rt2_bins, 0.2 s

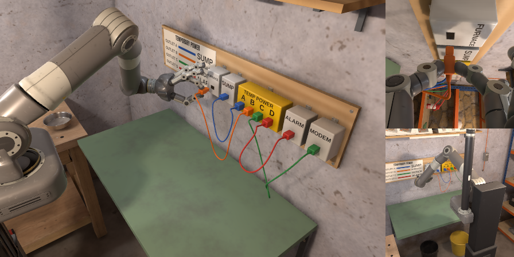R 724 128 363, 75 -66 -4, 2 -3 100, 11, tips 0 -19 175, 30 95 176, 0 15 177, -30 95 177. Camera 150 -733 887, 44 70 -57, 84 -54 -1

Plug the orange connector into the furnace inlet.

0 128 128 128 128 128 128 255 128 128 128 128 128 128 128 128 128 128 128 128
